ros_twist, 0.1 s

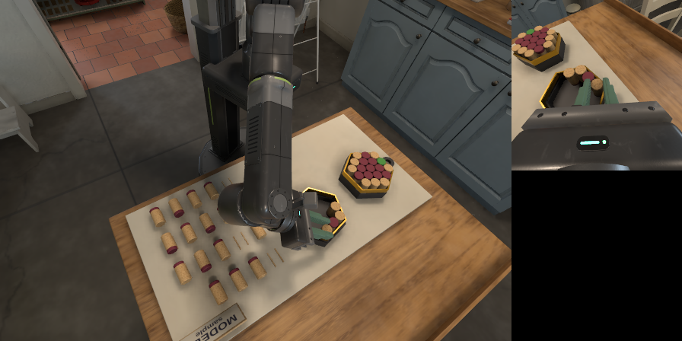R 561 -406 72, 60 55 -58, 67 -74 0, 22. Base. Camera 565 -695 632, -32 45 -83, 77 63 4

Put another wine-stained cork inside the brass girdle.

twist: {linear: {x: 0.007, y: -0.006, z: 0.003}, angular: {x: 0.00, y: 0.00, z: 0.00}}
gripper: {position: 0.000}
cmd_vel: {linear: {x: 0.000, y: 0.000}, angular: {z: 0.00}}
